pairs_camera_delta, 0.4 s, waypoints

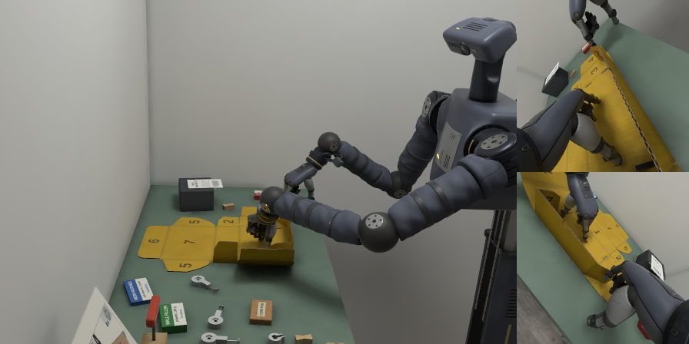R 123 106 1927, -5 94 35, -93 8 -35, 52, tips 15 0 124, 15 91 126, 6 43 74, -10 40 66, -21 39 60. L 14 218 1748, -15 93 34, 10 36 -93, 74, tips 14 14 122, 15 -105 124, 6 -44 74, -10 -40 66, -21 -39 60. Base. Camera 1678, 4 -94 -35

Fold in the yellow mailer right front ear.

R: position x=-21 y=+11 z=-46 rotation rx=-0.1 ry=-0.1 rz=+0.0 grip=+2 thumb thumb_x=+0 thumb_y=+1 thumb_z=+0 index index_x=-1 index_y=+3 index_z=+0 middle middle_x=+0 middle_y=+0 middle_z=+0 ring ring_x=+0 ring_y=+0 ring_z=+0 little little_x=+0 little_y=+0 little_z=-1 | L: position x=+0 y=+12 z=+3 rotation rx=-0.4 ry=+0.3 rz=-0.6 grip=-15 thumb thumb_x=+2 thumb_y=-7 thumb_z=+2 index index_x=+2 index_y=-1 index_z=+0 middle middle_x=+0 middle_y=+0 middle_z=+0 ring ring_x=+0 ring_y=+0 ring_z=+0 little little_x=+0 little_y=+0 little_z=+0 | base forward=+0 left=+0 turn_left=+0.0
